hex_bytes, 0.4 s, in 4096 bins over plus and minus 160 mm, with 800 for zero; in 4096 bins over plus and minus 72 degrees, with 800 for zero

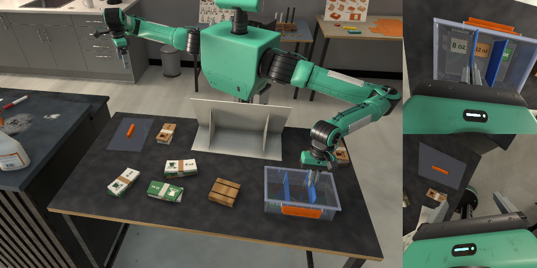R -394 569 1251, -1 100 1, -45 -1 89, 110. L 387 790 656, -4 98 -20, -99 -1 17, 3. Base. Camera 893, -2 64 77, 100 2 0

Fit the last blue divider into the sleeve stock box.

8008008008008008000007A07FA9B7800800800FF8800800800
